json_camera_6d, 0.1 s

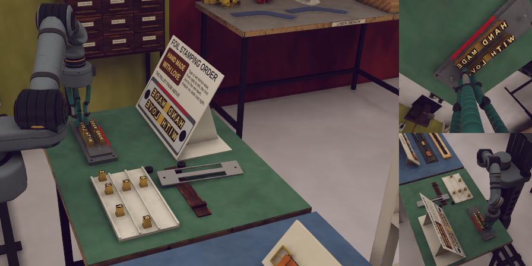R -398 -41 1807, -2 89 46, 40 43 -81, 21. Base. Camera 853, 2 -88 -47
{"arm": {"position": [-0.398, -0.041, 1.807], "rotation": [0.918, -0.169, 0.358, 0.396, 0.431, -0.811], "gripper": 0.021}, "base": [0.000, 0.000, 0.000]}

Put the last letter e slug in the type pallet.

{"arm": {"position": [-0.398, -0.040, 1.807], "rotation": [0.919, -0.168, 0.356, 0.393, 0.432, -0.812], "gripper": 0.036}, "base": [0.000, 0.000, 0.000]}
